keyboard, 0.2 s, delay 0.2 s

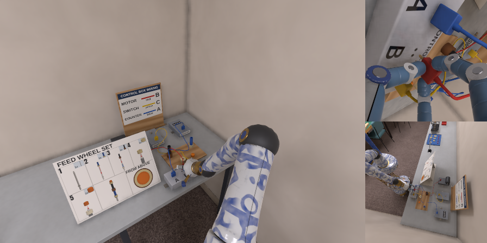R 7 757 654, -39 69 61, -39 -72 57, 15, tips 0 -9 144, 17 7 145, -18 7 145. Base. Head -33 35. Camera 1621, 0 57 82, 100 0 0

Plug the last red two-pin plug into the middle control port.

> f4 x15
